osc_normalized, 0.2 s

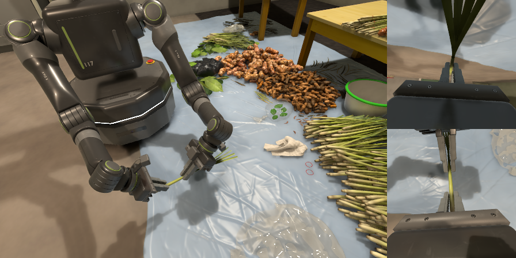R 606 80 122, -10 62 -78, 99 16 0, 12. L 592 161 119, 12 -70 -71, 99 16 0, 9. Camera 989 112 708, -71 18 -68, 33 94 -9

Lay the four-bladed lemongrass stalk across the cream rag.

[0.000, 0.000, 0.000, 0.000, 0.000, 0.000, 0.26, 0.000, 0.000, 0.000, 0.000, 0.000, 0.000, 0.87]
